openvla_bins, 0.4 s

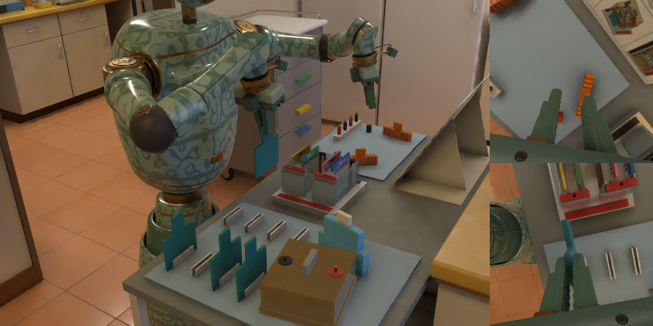R 50 -84 1280, 19 77 61, 82 22 -53, 6. L 373 -178 1571, 22 88 43, 2 43 -90, 24. Base. Camera 725, -5 -90 -43

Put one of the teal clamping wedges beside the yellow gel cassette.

172 86 181 130 130 128 1 128 128 128 128 128 128 55 128 128 128
